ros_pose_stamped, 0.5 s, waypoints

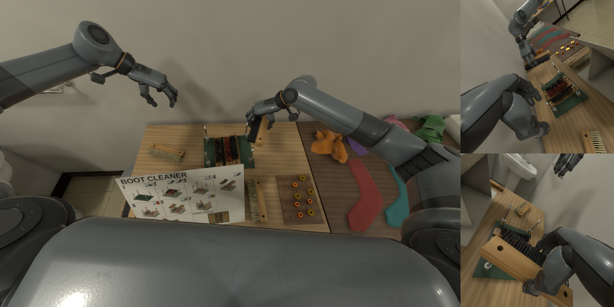R 565 -89 223, 0 -1 -100, 23 97 -1, 59, tips 17 6 124, 27 82 125, 6 82 124, -14 43 56. L 543 281 340, 0 0 -100, -18 98 0, 44, tips 17 -16 123, 26 -77 125, 6 -77 124, -13 -40 66. Base. Head 4 60. Camera 117 5 741, 50 3 -87, 7 -100 0
right_pose: {position: {x: 0.5649, y: -0.0887, z: 0.2230}, orientation: {x: 0.117, y: 0.993, z: -0.003, w: 0.002}}
right_gripper: {position: 0.0595}
right_thumb: {thumb_x: 0.0165, thumb_y: 0.0060, thumb_z: 0.1237}
right_index: {index_x: 0.0267, index_y: 0.0819, index_z: 0.1247}
right_middle: {middle_x: 0.0056, middle_y: 0.0821, middle_z: 0.1243}
right_ring: {ring_x: -0.0136, ring_y: 0.0429, ring_z: 0.0563}
left_pose: {position: {x: 0.5431, y: 0.2810, z: 0.3403}, orientation: {x: 0.092, y: -0.996, z: -0.002, w: 0.000}}
left_gripper: {position: 0.0442}
left_thumb: {thumb_x: 0.0169, thumb_y: -0.0162, thumb_z: 0.1233}
left_index: {index_x: 0.0263, index_y: -0.0769, index_z: 0.1246}
left_middle: {middle_x: 0.0056, middle_y: -0.0768, middle_z: 0.1244}
left_ring: {ring_x: -0.0131, ring_y: -0.0398, ring_z: 0.0662}
base: {forward: 0.0000, left: 0.0000, turn_left: 0.000}
head: {pan: 0.070, tilt: 1.048}

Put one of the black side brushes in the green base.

right_pose: {position: {x: 0.5618, y: -0.0438, z: 0.2130}, orientation: {x: -0.052, y: 0.999, z: -0.003, w: -0.002}}
right_gripper: {position: 0.0452}
right_thumb: {thumb_x: 0.0202, thumb_y: 0.0454, thumb_z: 0.1166}
right_index: {index_x: 0.0249, index_y: 0.0600, index_z: 0.1215}
right_middle: {middle_x: 0.0056, middle_y: 0.0632, middle_z: 0.1199}
right_ring: {ring_x: -0.0134, ring_y: 0.0430, ring_z: 0.0564}
left_pose: {position: {x: 0.5429, y: 0.2810, z: 0.3404}, orientation: {x: 0.092, y: -0.996, z: -0.007, w: 0.003}}
left_thumb: {thumb_x: 0.0170, thumb_y: -0.0163, thumb_z: 0.1233}
left_index: {index_x: 0.0264, index_y: -0.0765, index_z: 0.1246}
left_middle: {middle_x: 0.0056, middle_y: -0.0769, middle_z: 0.1243}
left_ring: {ring_x: -0.0132, ring_y: -0.0402, ring_z: 0.0659}
base: {forward: -0.0001, left: 0.0000, turn_left: -0.001}
